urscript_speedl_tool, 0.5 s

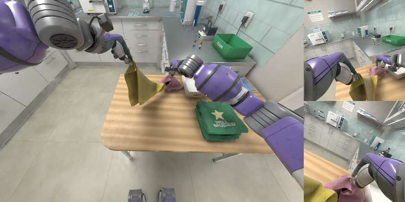R 109 375 499, -15 95 28, 6 -28 96, 0, tips 16 39 123, 16 56 125, 6 45 63, -10 43 56. L -83 214 359, 41 90 13, 1 14 -99, 0, tips 16 -44 123, 16 -59 127, 7 -45 63, -11 -43 55. Base. Head 0 52. Camera 1310, 0 78 62, 100 0 0

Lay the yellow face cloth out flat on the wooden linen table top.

speedl(in_tool([0.020, -0.080, 0.087, 0.00, -0.04, 0.04]), a=5) # right
rq_move(255) # right
set_thumb([0.000, 0.000, 0.000]) # right
set_index([0.000, 0.000, 0.000]) # right
set_middle([0.000, 0.000, 0.000]) # right
set_ring([0.000, 0.000, 0.000]) # right
speedl(in_tool([-0.010, 0.032, 0.001, 0.00, 0.00, 0.00]), a=5) # left
rq_move(255) # left
set_thumb([0.000, 0.000, 0.000]) # left
set_index([0.000, 0.000, 0.000]) # left
set_middle([0.000, 0.000, 0.000]) # left
set_ring([0.000, 0.000, 0.000]) # left
set_base([0.000, 0.000, 0.000])
set_head([0.00, 0.00])
